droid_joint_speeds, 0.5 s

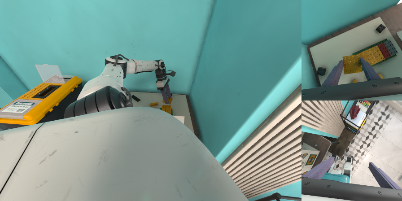R joints 133 39 -97 110 -51 98 -108, 343 -144 419, 0 0 -100, 0 -100 0, 128. L joints 21 83 -34 58 -69 68 -74, 397 649 94, 27 -21 -94, -63 -78 0, 63. Torso joints 378. Base. Head 73 40. Camera 94 82 607, 22 74 -64, 96 -29 0

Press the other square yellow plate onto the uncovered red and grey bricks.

[0.00, 0.00, 0.00, 0.00, 0.00, 0.00, 0.00, 0.00, -0.09, 0.16, 0.00, 0.44, 0.08, 0.27, -0.85, 0.59, 0.000, 0.000, 0.000, 0.000, 0.00, 0.00]
